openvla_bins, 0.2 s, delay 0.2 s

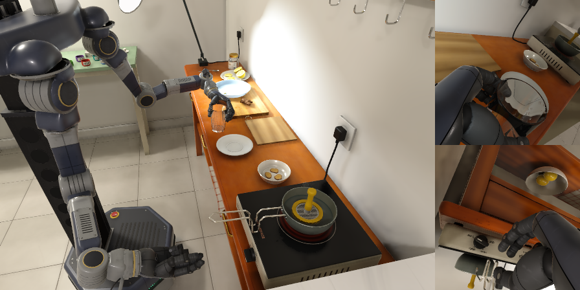R -53 280 694, 93 -34 -11, 29 54 79, 20, tips 15 29 124, 24 64 125, 6 65 125, -10 40 66, -21 39 60. L 5 -129 1228, -22 85 -48, -97 -12 22, 62, tips 18 -8 124, 21 -85 125, 4 -85 126, -12 -84 122, -27 -78 109. Base. Camera 688, -2 -81 -58

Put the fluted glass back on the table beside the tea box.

128 128 128 128 128 128 53 128 128 128 128 128 128 128 128 128 128 128 128 128 128 128 128 128 128 128 128 128 188 129 131 128 128 124 128 128 125 128 128 126 128 128 125 128 128 128 128
